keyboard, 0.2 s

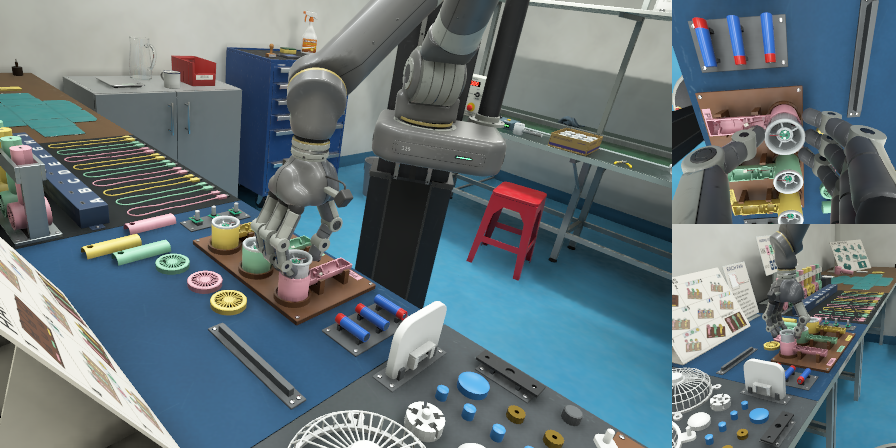R -15 403 733, -1 100 -2, -79 -2 -61, 52, tips 0 -37 176, 30 32 178, 0 38 178, -30 32 177. Base. Camera 502, 5 42 91, 99 -12 0

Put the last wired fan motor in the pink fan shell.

> f2 e10 x15
